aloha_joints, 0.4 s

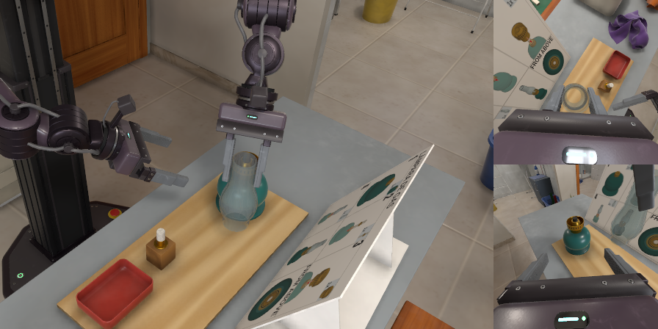R joints -13 1 6 93 -62 -24 -8, 435 -43 169, 43 75 -50, 87 -50 0, 110. L joints 85 14 -117 71 -32 4 91, 598 -38 229, 25 -43 -87, -87 -50 0, 44. Torso joints 945. Base. Camera 940 -554 784, -42 64 -65, 78 62 11
[1.480, 0.252, -2.034, 1.239, -0.557, 0.070, 1.585, 0.40, -0.221, 0.014, 0.103, 1.631, -1.085, -0.420, -0.146, 1.00, 0.945, 0.000, 0.000, 0.000]

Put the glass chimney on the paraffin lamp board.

[1.327, 0.162, -2.083, 1.036, -0.449, 0.089, 1.517, 0.32, -0.221, 0.014, 0.104, 1.631, -1.086, -0.420, -0.146, 1.00, 0.944, 0.000, 0.000, 0.000]
